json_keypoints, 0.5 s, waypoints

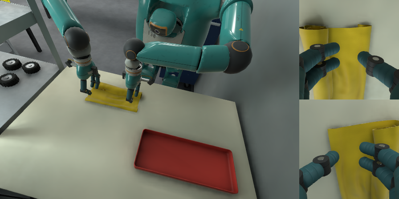R 458 -185 59, -1 0 -100, -98 -18 1, 26, tips 0 -22 145, 12 22 146, -12 21 146. L 412 -4 59, 1 -1 -100, 98 18 1, 23, tips 0 20 145, 12 -21 146, -12 -20 146. Base. Camera 779 182 552, -61 -18 -77, -40 91 11
{"right": {"points": [458.7, -184.8, 178.7, 480.9, -180.7, 58.5, 435.2, -189.1, 58.8], "thumb": [0.0, -22.3, 145.0], "index": [11.5, 21.7, 146.1], "middle": [-11.5, 20.9, 146.4]}, "left": {"points": [410.4, -3.5, 179.0, 433.0, -0.4, 59.2, 390.2, -8.3, 58.9], "thumb": [0.0, 20.2, 145.0], "index": [11.5, -20.5, 146.3], "middle": [-11.5, -20.2, 146.3]}, "base": [0.0, 0.0, 0.000]}

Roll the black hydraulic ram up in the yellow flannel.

{"right": {"points": [472.3, -189.6, 173.1, 493.2, -185.9, 53.1, 451.0, -193.6, 53.1], "thumb": [0.0, -20.7, 145.3], "index": [11.5, 19.9, 146.4], "middle": [-11.5, 19.6, 146.5]}, "left": {"points": [420.7, 9.5, 171.8, 443.8, 13.5, 52.1, 401.0, 5.7, 51.5], "thumb": [0.0, 21.3, 145.3], "index": [11.5, -19.9, 146.2], "middle": [-11.5, -19.6, 146.2]}, "base": [0.1, 0.0, 0.000]}
